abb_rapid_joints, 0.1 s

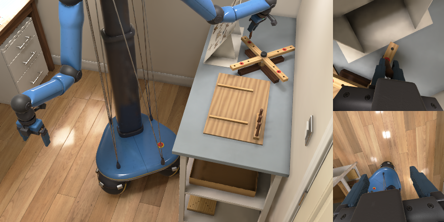R joints 45 12 101 0 -113 -7, 377 -513 978, 0 0 -100, -62 -79 0, 94. L joints 91 36 62 -19 -103 105, 2 750 975, -32 -12 -94, -33 94 0, 17. Torso joints 792. Base. Camera 1509 -334 2229, -64 23 -73, 36 93 -1
T_ROB_R: MoveAbsJ [45.0,12.3,101.0,-0.1,-113.2,-7.0], vmax, fine, tool0;
T_ROB_R: g_MoveTo 94.0;
T_ROB_L: MoveAbsJ [90.6,35.6,61.5,-19.5,-103.1,105.0], vmax, fine, tool0;
T_ROB_L: g_MoveTo 17.5;
Set_torso [792.1];
Set_base [0.0,0.0,0.0];

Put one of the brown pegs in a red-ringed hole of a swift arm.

T_ROB_R: MoveAbsJ [45.0,12.3,101.1,-0.1,-113.2,-7.0], vmax, fine, tool0;
T_ROB_L: MoveAbsJ [90.5,35.7,60.2,-19.4,-102.1,105.4], vmax, fine, tool0;
T_ROB_L: g_MoveTo 0.4;
